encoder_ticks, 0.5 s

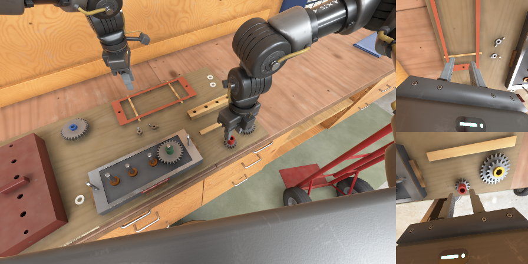R joints 106 25 -111 129 -70 2 -13, 408 -171 89, 0 0 -100, 42 -91 0, 35. L joints 111 6 -127 69 -64 32 -116, 632 141 145, 0 0 -100, -100 -1 0, 35. Torso joints 804. Base. Head -9 57. Camera 120 -11 565, 54 -9 -84, -16 -99 0
3251,2329,782,3514,1254,2072,1899,35,3316,2114,598,2833,1320,2412,729,35,804,0,0,2048,1943,2694

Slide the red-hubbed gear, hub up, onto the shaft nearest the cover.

3215,2326,767,3503,1259,2032,1889,35,3316,2114,598,2834,1320,2411,730,35,804,0,0,2048,1943,2694
